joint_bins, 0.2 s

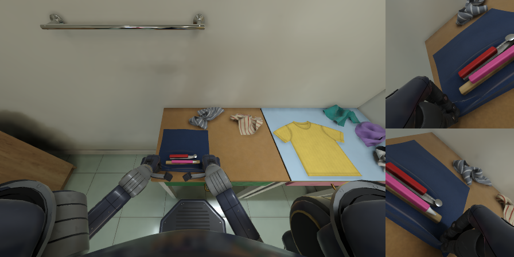R joints 4 -25 -36 119 -32 -66 30, 315 -65 804, 0 0 -100, 100 0 0, 0, tips 15 40 126, 24 50 126, 5 49 126, -10 43 56, -22 42 51. L joints -61 -39 27 126 -9 -62 47, 315 173 804, 0 0 -100, -100 0 0, 0, tips 15 -42 125, 24 -47 125, 4 -46 124, -10 -43 56, -22 -42 51. Torso joints 595. Base. Head 0 54. Camera 104 1 1446, 58 0 -81, 0 -100 0

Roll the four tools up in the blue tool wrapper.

132 139 124 130 138 110 123 0 128 128 128 128 128 128 128 128 128 128 128 128 128 128 128 123 136 142 130 144 114 114 0 128 128 128 128 128 128 128 128 128 128 128 128 128 128 128 128 128 128 128 128 128
